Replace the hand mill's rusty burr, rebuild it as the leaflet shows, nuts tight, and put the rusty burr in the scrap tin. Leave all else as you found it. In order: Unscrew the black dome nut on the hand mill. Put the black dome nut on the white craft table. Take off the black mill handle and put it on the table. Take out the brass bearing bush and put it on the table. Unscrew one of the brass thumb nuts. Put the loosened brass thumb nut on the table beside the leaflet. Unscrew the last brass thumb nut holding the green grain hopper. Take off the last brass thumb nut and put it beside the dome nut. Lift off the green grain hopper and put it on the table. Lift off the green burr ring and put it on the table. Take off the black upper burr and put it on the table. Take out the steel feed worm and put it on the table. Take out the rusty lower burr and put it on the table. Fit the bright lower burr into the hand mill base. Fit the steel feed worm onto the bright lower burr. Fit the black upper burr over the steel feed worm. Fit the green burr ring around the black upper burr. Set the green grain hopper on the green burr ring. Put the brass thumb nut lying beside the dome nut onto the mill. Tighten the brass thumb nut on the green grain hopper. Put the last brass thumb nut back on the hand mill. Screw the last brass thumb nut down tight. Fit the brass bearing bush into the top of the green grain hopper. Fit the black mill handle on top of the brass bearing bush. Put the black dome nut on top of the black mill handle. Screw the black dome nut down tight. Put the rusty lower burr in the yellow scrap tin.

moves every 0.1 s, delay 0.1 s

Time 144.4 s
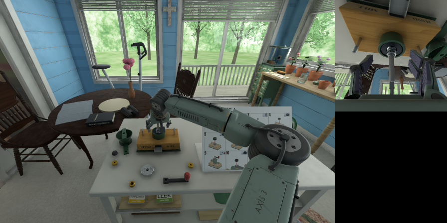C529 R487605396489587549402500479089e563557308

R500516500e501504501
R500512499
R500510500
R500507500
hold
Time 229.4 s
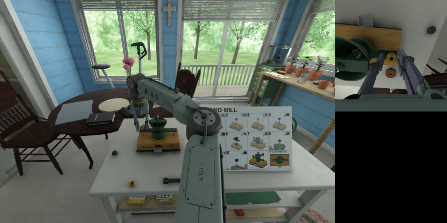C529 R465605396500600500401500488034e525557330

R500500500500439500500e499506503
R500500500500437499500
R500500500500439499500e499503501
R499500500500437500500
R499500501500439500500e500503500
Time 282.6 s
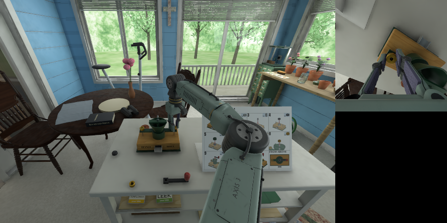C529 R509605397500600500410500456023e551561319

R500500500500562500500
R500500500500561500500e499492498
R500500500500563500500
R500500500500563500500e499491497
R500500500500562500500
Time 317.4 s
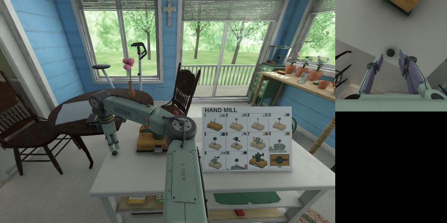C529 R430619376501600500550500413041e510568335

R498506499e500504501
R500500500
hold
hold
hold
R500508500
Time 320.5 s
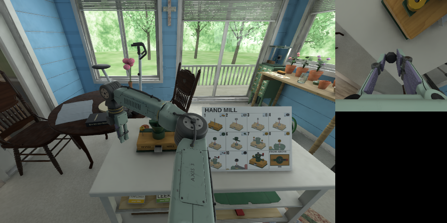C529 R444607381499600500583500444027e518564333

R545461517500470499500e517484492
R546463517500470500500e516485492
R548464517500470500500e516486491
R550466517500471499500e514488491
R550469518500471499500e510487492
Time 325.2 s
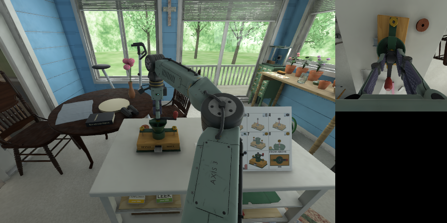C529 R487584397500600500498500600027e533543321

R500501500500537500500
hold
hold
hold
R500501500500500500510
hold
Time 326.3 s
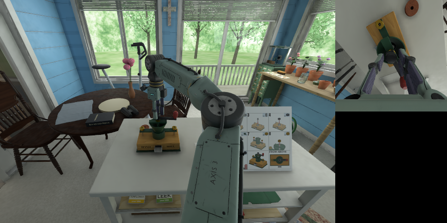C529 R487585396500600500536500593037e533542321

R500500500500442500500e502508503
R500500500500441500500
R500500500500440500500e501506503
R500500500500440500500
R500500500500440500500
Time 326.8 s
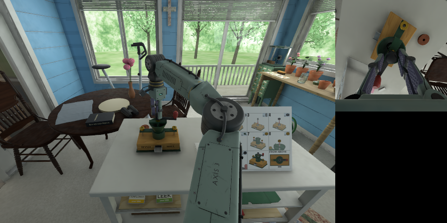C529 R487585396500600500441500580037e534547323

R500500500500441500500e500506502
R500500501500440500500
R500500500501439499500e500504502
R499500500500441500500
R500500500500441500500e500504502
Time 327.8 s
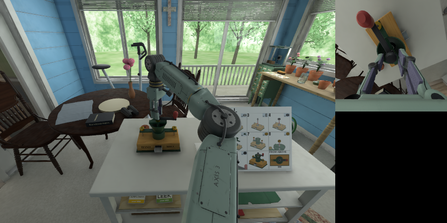C529 R487585396500600500462500408037e534553325

R499500500500441500500e499503501
R500500500500440500500
R501500500501439500500
R500500500501440500500e500503502
R500500500500440500500
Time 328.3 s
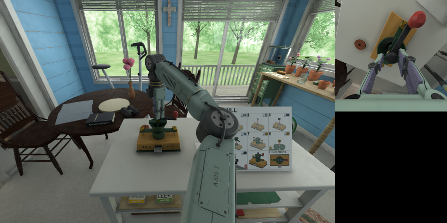C529 R487584397500600500562500421037e534556326

R500500500500441499500e500493497
R500500500500441500500e501492496
R500499499500440500500
R500500499500453500500
R500501500500475500500
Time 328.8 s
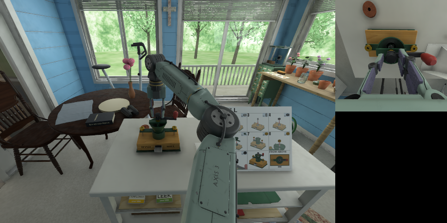C529 R487584397500600500599500515037e534554326

hold
hold
R499500500500500500500
hold
R500500500500500500463
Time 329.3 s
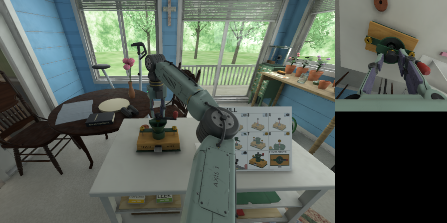C529 R487584396500600500593500536037e534555326

hold
hold
hold
hold
hold
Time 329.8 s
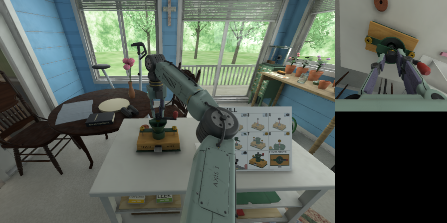C529 R487584396500600500593500536028e534555326

hold
hold
R500500500500513500500e501496498
R500500500500535500500
R500500500500552500500e500495498
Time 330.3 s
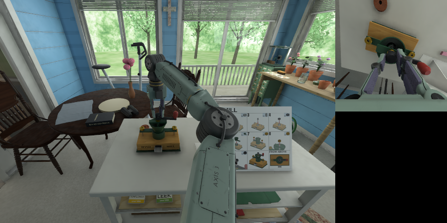C529 R487584396500600500595500531027e534555326

R500500500500558500500
R500500500500560500500e500495498
R500500500500561500500
R500500500500560500500e500494498
R500500500500559500500
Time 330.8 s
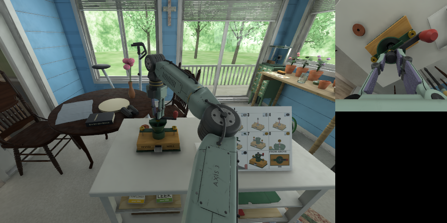C529 R487584397500600500578500437027e534552325

R500500500500560500500e500493497
R500500500500561500500
R500500500500560500500e500493497
R500500500500560500500
R500500500500560500500e500493497
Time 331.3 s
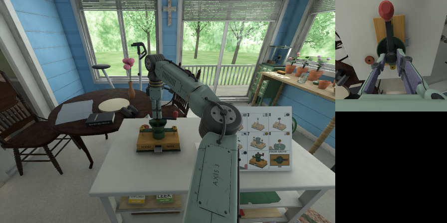C529 R487584396500600500484500401027e534550324

R500500500500560500500
R500500500500560500500e500492496
R500500500500559500500
R500500500500561500500e499491496
R500500500500561500500
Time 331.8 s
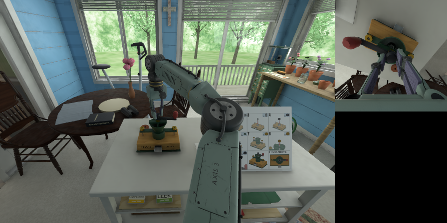C529 R487585396500600500406500465027e534546323

R500500500500561500500e498491496
R500500500500559500500
R500500500500560500500
R500500500500559500500e501501500
R500500500500560500500
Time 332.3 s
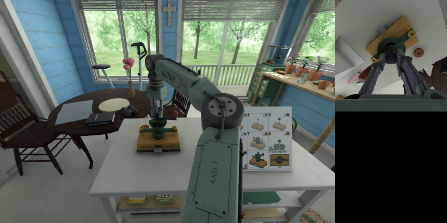C529 R487585396500600500424500565027e533543321

R500500500500561500500e501503501
R500500500500560500500
R500500500500560500500
R500500500500547500500
R500500500500525500500
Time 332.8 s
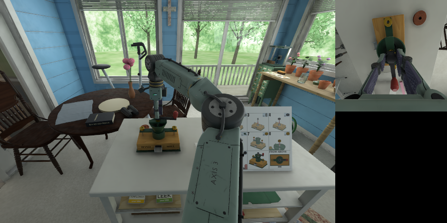C529 R487585396500600500519500598027e533543321

hold
hold
R500500500500500500500
R500500500500500500510
hold
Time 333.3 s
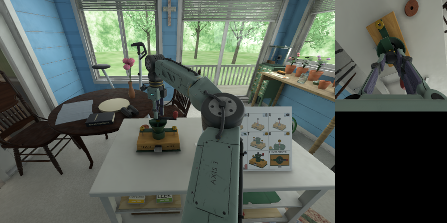C529 R487585396500600500540500592027e533543321

hold
hold
hold
hold
R500500500500487500500
R500500500500465500500e501503501
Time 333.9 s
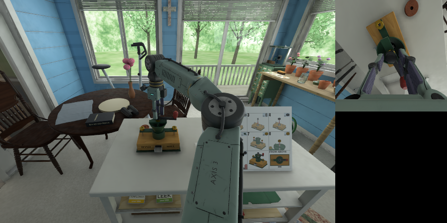C529 R487585396500600500540500592037e533543321

R500500500500448500500
R500500500500441500500e501506503
R500501500500440500500
R500500500500441500500e501507503
R500500500500440500500
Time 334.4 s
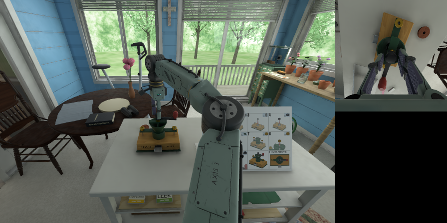C529 R487585396500600500459500591037e534546322

R500500500500440500500e500506503
R500501500500440499500
R500500500500440499500e500505502
R500500500500440500500
R500500500500441500500e500505502
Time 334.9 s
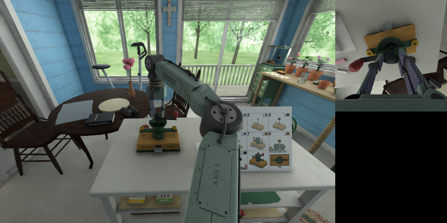C529 R487585396500600500400500508037e534549324

R500500500500441500500
R500500500500440500500e499504502
R500500501500440500500
R500500501500440500500e499504502
R500500500500441500500
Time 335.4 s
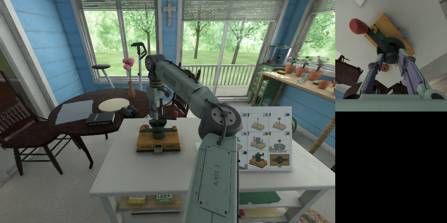C529 R487585396500600500436500424037e534552325

R500500500500440500500e500503501
R500500500501440500500
R499500500501440500500
R500500500500439500500e500504501
R500500500500441499500
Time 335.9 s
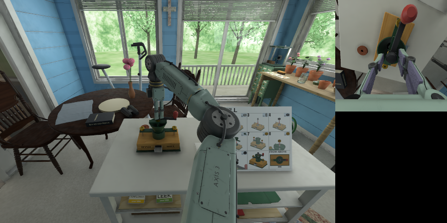C529 R487585397499600500545501411037e534555326

R500500500500441500500e500501500
R499501500500440500500e501496498
R500500500500441500500e501493497
R500500499500441500500
R500500500500454500500
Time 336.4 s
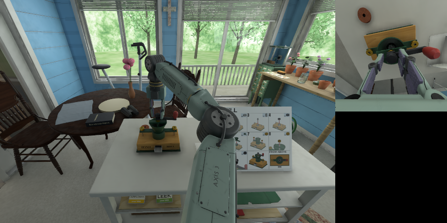C529 R487585397500600500600500495037e534554326

R500500500500476500500
hold
hold
hold
R500501500500500500463
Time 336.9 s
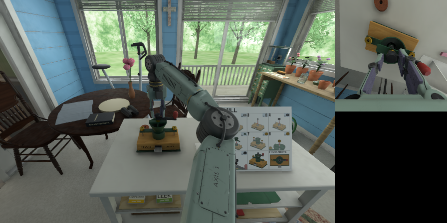C529 R487585396500600500593500537037e534555326

hold
hold
hold
hold
hold
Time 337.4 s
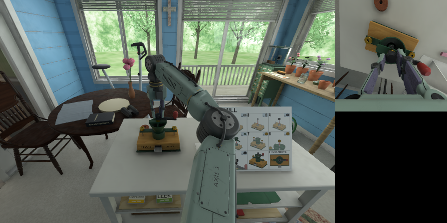C529 R487585396500600500593500537028e534555326

hold
hold
R500500500500513500500e500495498
R500500500500535500500
R500500500500552500500
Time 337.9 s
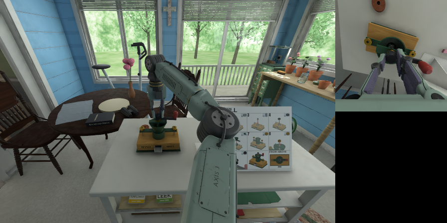C529 R487585396500600500597500525027e534555326

R500500501500560500500e500495498
R500500501500560500500
R500500501500560500500e500493497
R500500501500561500500
R500500501500560500500e500494497
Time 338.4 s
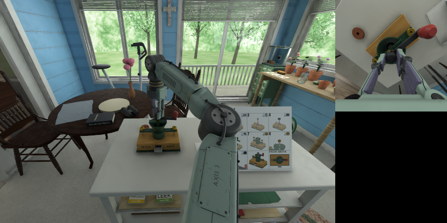C529 R487585397500600500571500430027e534552325

R500500501500560500500
R500500501500560500500e500493496
R500500501500561500500
R500500500500561500500
R500500500500560500500e500493497
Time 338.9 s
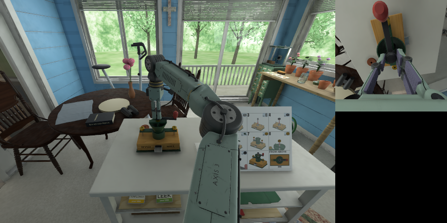C529 R487585397500600500474500404027e534549324

R500500500500560500500
R500500500500560500500e499491496
R500500500500559500500
R500500500500560500500e499492496
R500500500500561500500
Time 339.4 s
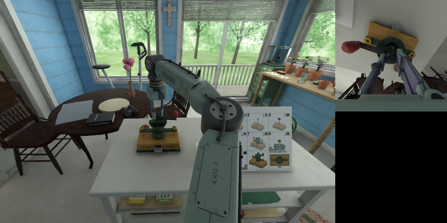C529 R487585397500600500403500475027e534546323

R500500500500560500500e498491496
R500500500500560500500
R500500500500561500500e501499498
R500500500500559500500
R500500500500559500500
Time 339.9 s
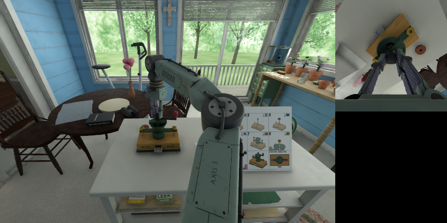C529 R487585397500600500424500565027e533543321

R500500500500561500500e501501500
R500500500500560500500
R500500500500560500500
R500500500500548500500
R500500500500525500500
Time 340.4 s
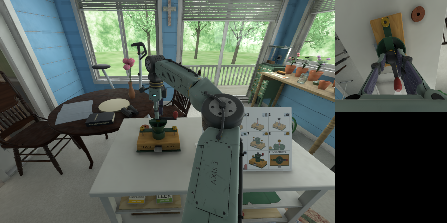C529 R487585396500600500529500596027e533543321

R500500500500507500500
hold
hold
R500500500500500500510
hold
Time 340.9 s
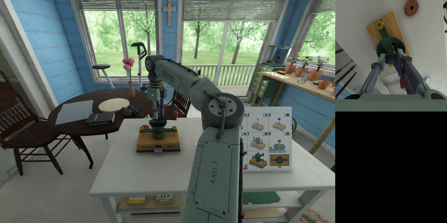C529 R487585396500600500540500592027e533543321

hold
hold
R500500500500487500500e499499499
R500500500500465500500
R500500500500448500500e502506502
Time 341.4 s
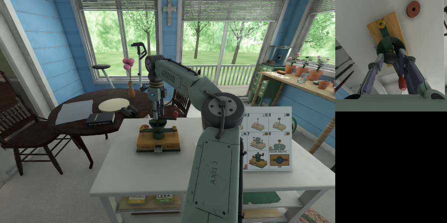C529 R487585396500600500529500596037e533542321

R500500500500441500500
R500500500500440500500e502507503
R500500500500439500500
R500500500500440500500e501507503
R500500500500441500500
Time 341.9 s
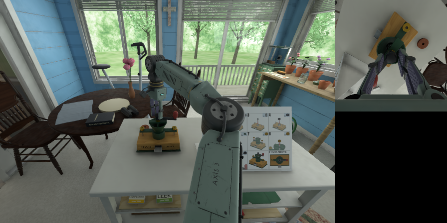C529 R487585396500600500432500573037e534546323

R500500500500442500500e500506502
R500500500500440499500
R500500500500440499500e500505502
R500500501500440500500
R500500500500441500500e501505502
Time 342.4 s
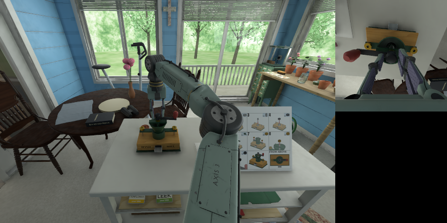C529 R487585396500600500403500477037e534550324

R500501500500441500500
R499500500500439500500e500503500
R500500501500439500500
R500500500500441500500
R500500500500440500500e500505502
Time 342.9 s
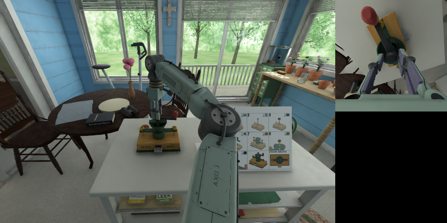C529 R487585397500600500472500404037e534552325

R500500500500440500500
R500500500501440500500e500503502
R500501500500440500500
R500500500500441500500e500502500
R500500500500440500500
